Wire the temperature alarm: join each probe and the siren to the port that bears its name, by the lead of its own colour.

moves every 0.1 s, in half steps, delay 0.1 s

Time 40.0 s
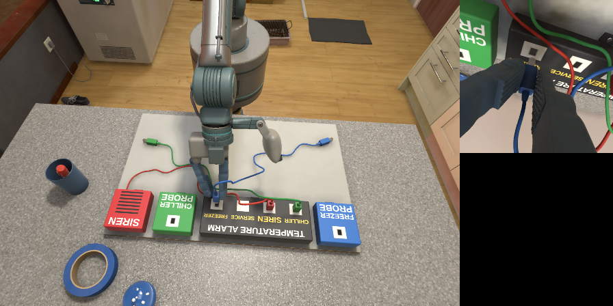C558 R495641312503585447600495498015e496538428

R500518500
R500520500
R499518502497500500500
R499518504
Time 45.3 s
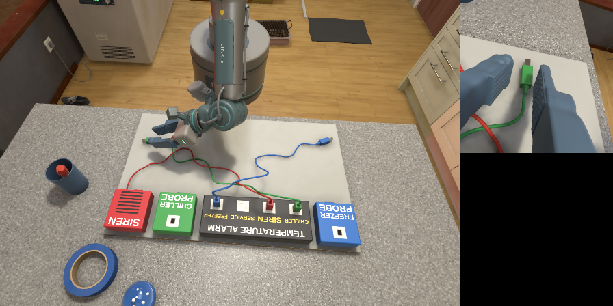C558 R446649366417553516518498598027e499546419

R492506507497482500500
R490508510497478500500
R488512509497482500500
R488516506498490499500
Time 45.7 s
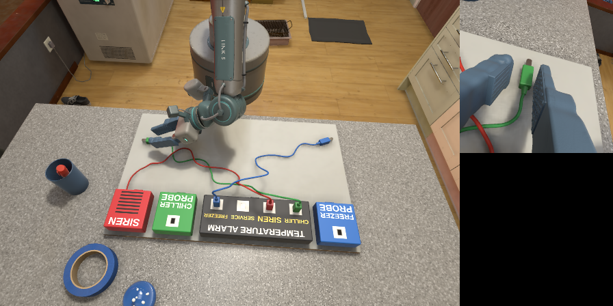C558 R445650366416553509510499599027e499543421

R488518503
R486516502
R488514503
R490512503
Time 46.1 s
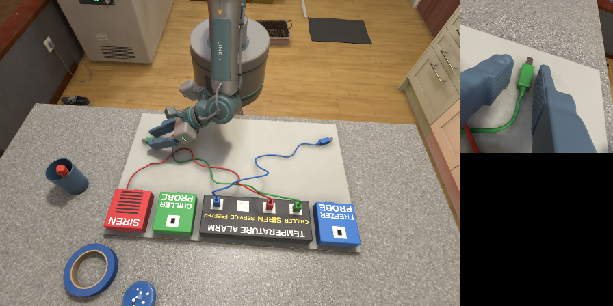C558 R442654367415553503504500600027e498544421

R493508502
R496504502
hold
hold
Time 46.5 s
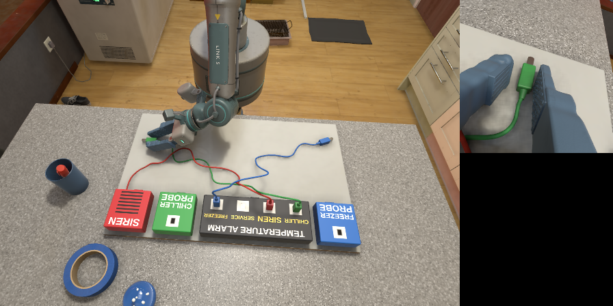C558 R440657367415553503504500600027e497545419

R498500503500500500473
hold
hold
hold
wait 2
